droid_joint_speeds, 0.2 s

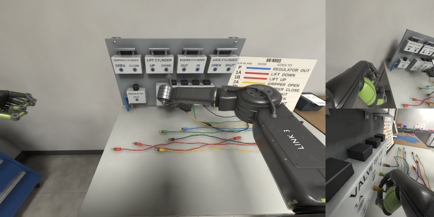R joints 95 11 -106 75 -123 100 -16, 623 -124 922, 53 -1 -85, 0 -100 1, 0, tips 16 37 106, 19 59 109, 7 45 63, -10 43 56, -22 41 51. L joints -22 74 53 98 -65 72 -152, 406 432 1088, 14 -78 -62, -99 -17 -1, 15, tips 17 -25 107, 17 -68 108, 6 -44 74, -10 -40 66, -21 -39 60. Torso joints 363. Base. Camera 107 1 1341, 76 -1 -65, -2 -100 0

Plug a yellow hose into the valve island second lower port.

[0.00, 0.00, 0.00, 0.00, 0.00, 0.00, 0.00, 0.96, 0.002, -0.022, 0.001, -0.003, 0.027, 0.001, 0.000, 0.000, 0.000, 0.000, 0.000, 0.000, 0.000, 0.000, 0.000, 0.00, 0.00, 0.00, 0.00, 0.00, 0.00, 0.00, 0.84, 0.000, 0.000, 0.000, 0.000, 0.000, 0.000, 0.000, 0.000, 0.000, 0.000, 0.000, 0.000, 0.000, 0.000, 0.000, 0.000, -0.001, 0.000, 0.00]
